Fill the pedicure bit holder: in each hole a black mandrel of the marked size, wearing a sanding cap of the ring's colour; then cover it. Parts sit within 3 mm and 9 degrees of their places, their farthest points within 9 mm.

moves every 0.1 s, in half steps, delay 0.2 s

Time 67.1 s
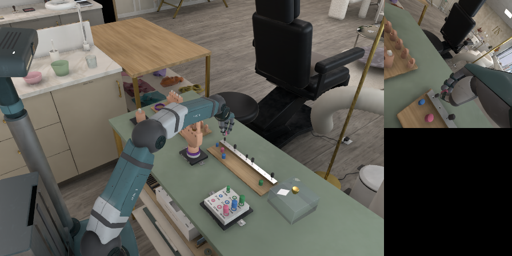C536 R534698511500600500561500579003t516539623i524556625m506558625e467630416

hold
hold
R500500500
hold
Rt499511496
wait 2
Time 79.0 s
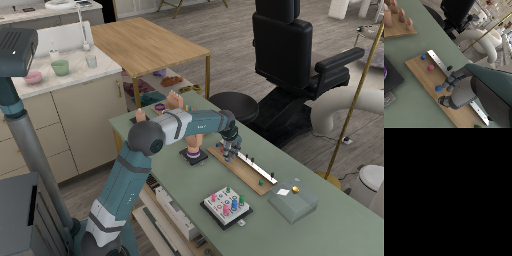C536 R537707480490599489570515570021t515529625i524565626m506565625e464621403

R499502504515500486500
R499502502506500493500
hold
hold
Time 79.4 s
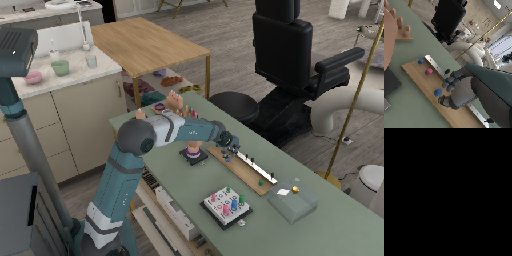C536 R537707481503600503571496571021t515529625i524565626m506565625e461618400

hold
R490496491
R480494484
R481500486500498500500
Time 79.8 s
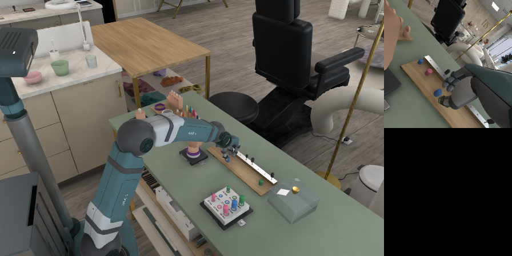C536 R537708481503600503571496571021t515529625i524565626m506565625e461618400

R493510494
R500512500
R500508500
R501504498500500500500
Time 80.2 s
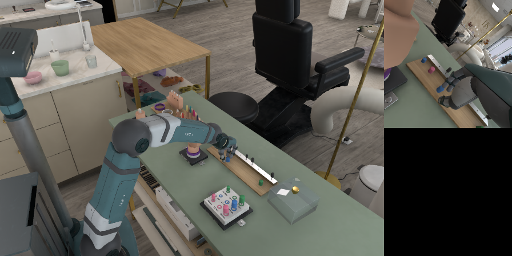C536 R534708479503600503570496571021t515529625i524565626m506565625e459617399

R503502497
R506502493500502500500
R509502492
R511502493500502500500i499500499
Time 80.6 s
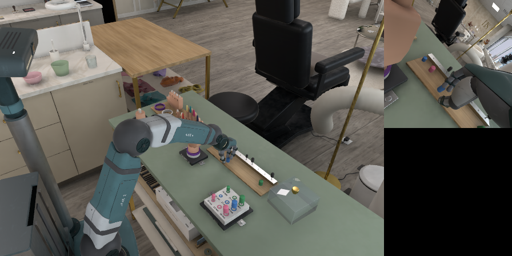C536 R534709479503600503570496571021t515529625i524565626m506565625e459617398

R511502493499502502500
R506498495
R502492499500500500500
R504490507
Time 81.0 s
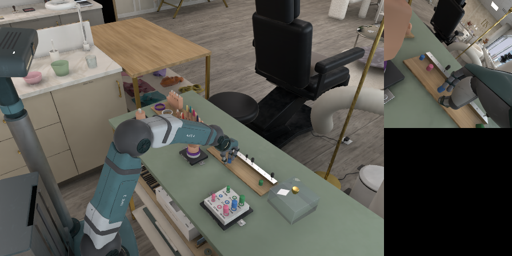C536 R536709477503600503572496570021t515529625i523564625m506565625e460617398

R506492514
R509498519500498500500
R509498519
R505500512i501500501
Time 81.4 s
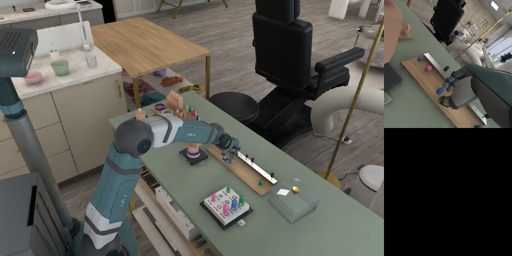C536 R537707479503600503571496570021t515529625i523565625m506565625e461618399

hold
hold
R500500500
hold
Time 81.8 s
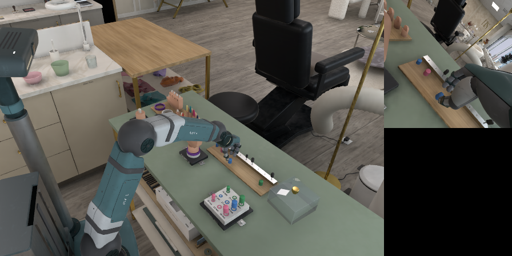C536 R538707482503600503571496570021t515529625i524565626m506565625e462619400

hold
R501510498
R501518498
R501524498
R500522500
R500514500
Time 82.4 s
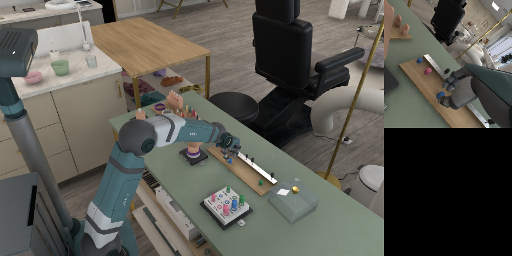C536 R538710481503600503571496570021t515529625i524565626m506565625e462619401

hold
hold
R500500500t501507500i500494500m500495500
R500502500
Rt500507499i499493499m500495500
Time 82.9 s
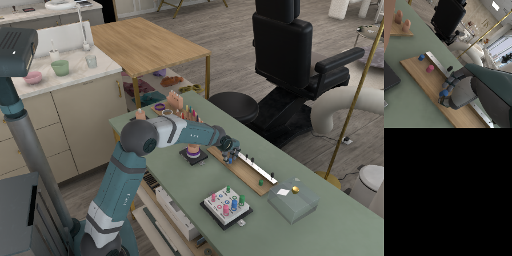C536 R538712481503600503571496570021t515529625i524565626m506565625e463620402

Rt500506499i499493499m500495500
Rt500503499i499498500m500499500
R501496498t501509497i499497499m500497498
R502474499t502516495i499494498m499495497
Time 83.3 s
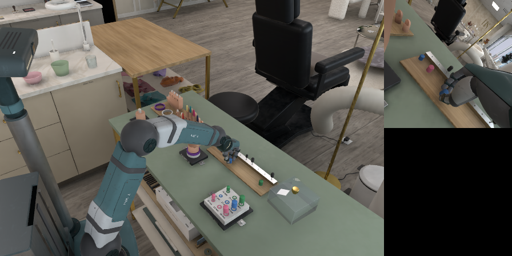C536 R538713481503600503571496570009t515534625i524558626m506559626e463620402

R508446502t502517494i499492497m499493496
R524422511500502500500
R540420526i498492497m500492497
R539446553500498500500t501514495
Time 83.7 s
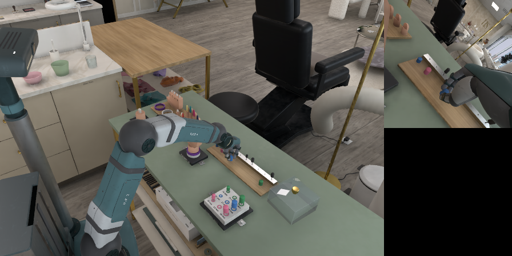C536 R539705482503600503571496570007t516537624i524558626m506560625e462619400

R525478572500494500500i498492497
R507498561500494500500
R497502537500496500500
R493500517
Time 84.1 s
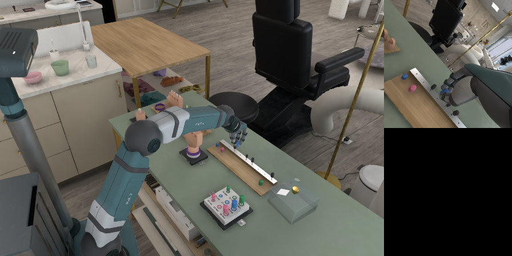C536 R545696493503600502570496572006t516537624i524558625m506560625e467624407

R496502507
R499504502
hold
hold
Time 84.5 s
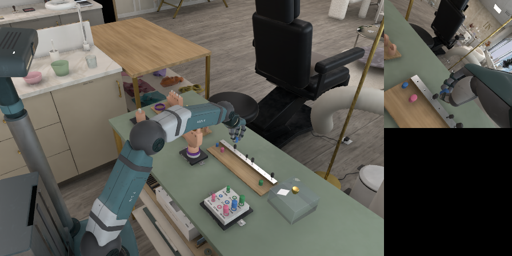C536 R545696496502600503569496573006t516537624i524558625m506560625e467625408

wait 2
R497510503500498500500
R494520505
R495522503
R498516499
